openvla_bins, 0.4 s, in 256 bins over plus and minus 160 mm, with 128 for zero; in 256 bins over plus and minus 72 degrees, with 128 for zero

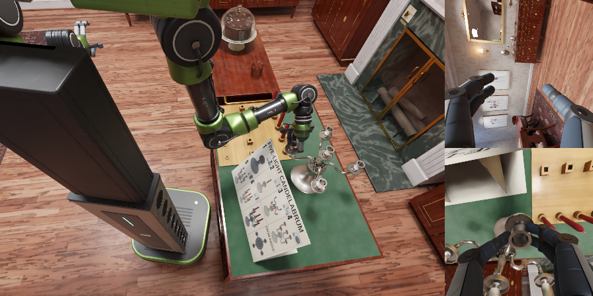R 301 -11 957, 2 54 84, -14 -83 53, 22, tips 0 -20 144, 12 20 146, -12 19 146. L -573 -481 976, -12 -73 67, -1 67 74, 80, tips 0 49 146, 12 -48 147, -12 -48 147. Base. Camera 1817, 2 -53 -85

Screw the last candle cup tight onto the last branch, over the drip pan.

128 128 128 127 86 63 43 128 128 128 128 128 128 128 128 128 128 128 128 128 128 128 162 128 128 128 128 128 128 128 128 128 128 128 128
